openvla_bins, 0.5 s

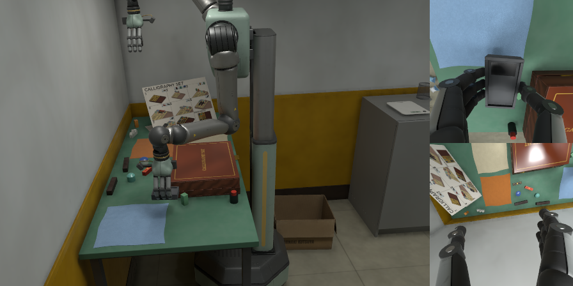R -367 -466 1725, 4 90 42, -1 43 -91, 126, tips 0 -75 145, 23 74 147, 0 74 147, -23 74 147. L -192 187 1402, 4 90 43, 2 -43 90, 53, tips 0 37 145, 23 -34 147, 0 -34 147, -23 -34 147. Base. Camera 858, -4 -90 -42

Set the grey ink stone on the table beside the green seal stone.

128 128 128 128 128 128 255 128 128 128 128 128 128 128 128 128 128 128 128 182 167 129 128 113 120 77 128 128 128 128 128 128 128 128 128 128 128 128 128 128 128
